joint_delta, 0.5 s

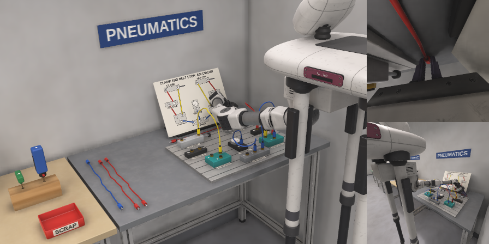R joints -19 73 81 53 68 66 69, 894 -244 20, -2 -71 -71, 100 -3 0, 14. Torso joints 677. Base. Camera -708 1072 892, 79 -47 -39, -53 -85 -6

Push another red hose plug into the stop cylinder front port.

R496510497511498506487486 B500500500
